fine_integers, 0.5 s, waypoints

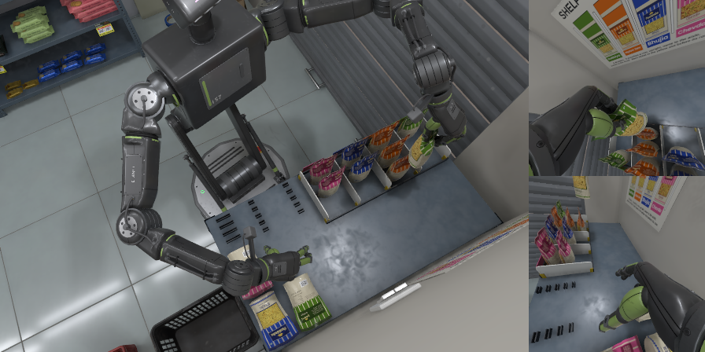R 535 -156 132, -33 33 -88, 70 72 1, 96, tips 15 -8 124, 24 102 125, 6 103 125, -10 40 66, -22 39 59. L 584 293 308, -9 -3 -100, -94 -32 10, 2, tips 18 -37 125, 21 -55 126, 4 -54 124, -12 -86 122, -28 -88 109. Base. Camera 686 -301 1170, -32 21 -92, 64 77 -4
53521,-15566,13206,-10074,-24855,-2642,9600,1496,-849,12416,2398,10243,12533,592,10268,12478,-1006,3991,6588,-2172,3907,5916,58384,29328,30754,24876,-17872,-852,228,1772,-3697,12518,2123,-5475,12558,378,-5376,12401,-1229,-8574,12153,-2764,-8804,10912,0,0,0

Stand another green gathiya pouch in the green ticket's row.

49274,-23080,11206,-6387,-30590,-111,9576,1500,-909,12408,2386,10158,12538,587,10282,12478,-1015,3985,6507,-2148,3908,5919,54481,40318,27754,20006,-24008,-317,0,1818,-4068,12419,2095,-5166,12454,385,-5267,12348,-1224,-8548,12152,-2742,-8745,10892,0,21,2
